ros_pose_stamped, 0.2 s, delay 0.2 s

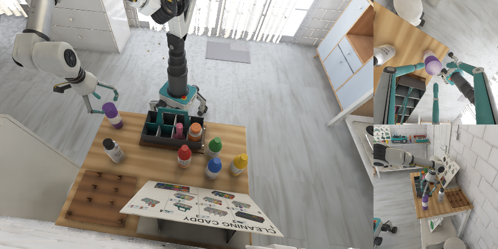R 55 -690 182, -9 25 -96, -35 90 26, 67, tips 0 -40 199, 35 20 199, -34 20 199. Base. Camera 575 -955 782, -24 48 -84, 87 48 3
pose: {position: {x: 0.0551, y: -0.6899, z: 0.1822}, orientation: {x: 0.182, y: -0.974, z: -0.131, w: 0.024}}
gripper: {position: 0.0672}
thumb: {thumb_x: 0.0000, thumb_y: -0.0403, thumb_z: 0.1993}
index: {index_x: 0.0346, index_y: 0.0198, index_z: 0.1992}
middle: {middle_x: -0.0343, middle_y: 0.0201, middle_z: 0.1990}
base: {forward: 0.0000, left: 0.0000, turn_left: 0.000}

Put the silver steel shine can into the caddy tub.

pose: {position: {x: 0.0556, y: -0.6890, z: 0.1451}, orientation: {x: 0.182, y: -0.974, z: -0.135, w: 0.027}}
gripper: {position: 0.0546}
thumb: {thumb_x: 0.0000, thumb_y: -0.0323, thumb_z: 0.1993}
index: {index_x: 0.0276, index_y: 0.0158, index_z: 0.1992}
middle: {middle_x: -0.0273, middle_y: 0.0161, middle_z: 0.1990}
